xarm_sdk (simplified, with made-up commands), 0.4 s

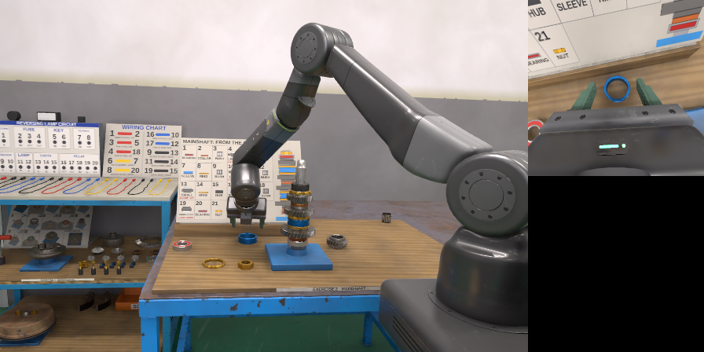R 675 337 72, 71 -8 -69, -12 -99 0, 73. Base. Camera -460 409 403, 98 -10 -16, -10 -99 3
arm.set_servo_cartesian([674.5, 337.1, 72.3, -179.8, -46.0, -6.9])
arm.set_gripper_position(567)
base.move(0.0, 0.0, 0.0)

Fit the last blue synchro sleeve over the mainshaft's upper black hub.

arm.set_servo_cartesian([685.0, 335.7, 34.0, -179.9, -46.0, -6.9])
